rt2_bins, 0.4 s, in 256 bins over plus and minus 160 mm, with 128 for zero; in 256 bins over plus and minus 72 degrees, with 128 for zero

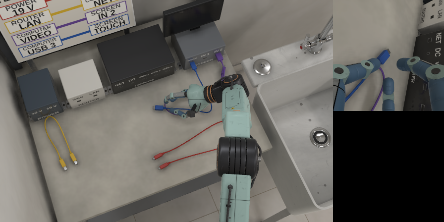R 570 -162 54, 42 68 -60, 90 -20 39, 29, tips 0 -22 146, 19 11 146, -19 11 147. Base. Camera 83 145 1454, 31 -18 -93, -48 -88 1

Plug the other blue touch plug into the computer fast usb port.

0 140 150 105 128 128 126 201 128 128 128 128 128 128 128 128 128 128 128 128
